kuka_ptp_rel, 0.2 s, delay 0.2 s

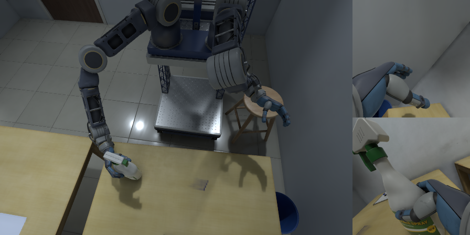R joints 45 95 30 65 -102 -55 105, 808 -218 99, 21 96 -17, 98 -20 3, 50, tips 14 7 104, 18 69 105, 3 69 105, -11 69 102. L joints -5 79 -30 141 31 -104 132, 575 361 236, 100 2 -5, 2 -100 -1, 74, tips 13 4 105, 17 -82 105, 3 -83 105, -11 -83 102. Torso joints 615. Camera 948 45 857, -47 -10 -87, -15 99 -3

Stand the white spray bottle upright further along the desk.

R: PTP_REL {A1 0.67, A2 -0.53, A3 -0.81, A4 -0.31, A5 -0.57, A6 -1.03, A7 1.08}
R: GRIP(64.6)
R: SET_thumb({thumb_x -0.2, thumb_y -9.2, thumb_z -0.5})
R: SET_index({index_x 0.2, index_y 10.2, index_z -0.4})
R: SET_middle({middle_x 0.0, middle_y 9.7, middle_z 0.1})
R: SET_ring({ring_x 0.0, ring_y 8.7, ring_z 0.1})
